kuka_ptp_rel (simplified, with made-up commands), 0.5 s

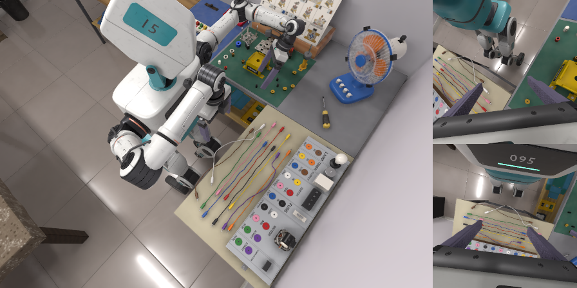R joints 130 16 -85 99 -49 98 -91, 305 -10 344, 0 0 -100, 0 100 0, 128. L joints 14 89 -1 105 -59 107 -127, 300 385 188, -23 -42 -88, -53 81 -25, 128. Torso joints 326. Base. Camera 564 -332 1096, -26 31 -91, 84 54 -6

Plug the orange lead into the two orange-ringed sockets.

R: PTP_REL {A1 -0.03, A2 0.03, A3 -0.03, A4 0.09, A5 -0.03, A6 -0.07, A7 0.02}
L: PTP_REL {A1 22.94, A2 -18.77, A3 -29.62, A4 -5.25, A5 -9.69, A6 -0.01, A7 19.41}
